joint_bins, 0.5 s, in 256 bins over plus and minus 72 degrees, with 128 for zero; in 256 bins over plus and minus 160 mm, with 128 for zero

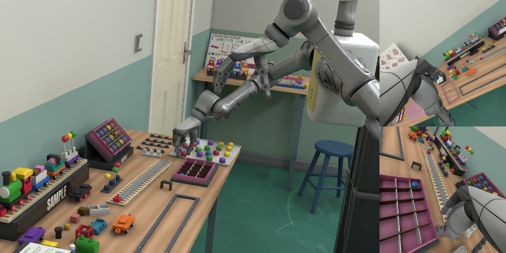R joints 34 57 -66 111 35 -40 33, 574 -209 61, 0 0 -100, 77 63 0, 18, tips 15 27 134, 16 75 135, 6 47 79, -11 43 71. L joints -27 77 70 133 96 -96 26, 350 541 506, 0 0 -100, -100 0 0, 104, tips 9 10 133, 25 -112 135, 6 -113 135, -11 -113 131. Torso joints 835. Base. Camera 324 1904 802, 11 -95 -28, -99 -13 8

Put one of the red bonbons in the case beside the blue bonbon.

130 144 123 119 152 149 107 45 128 128 128 128 128 128 128 128 128 128 128 128 128 128 128 128 128 128 128 255 128 128 128 128 128 128 128 128 128 128 128 128 128 128 128 128
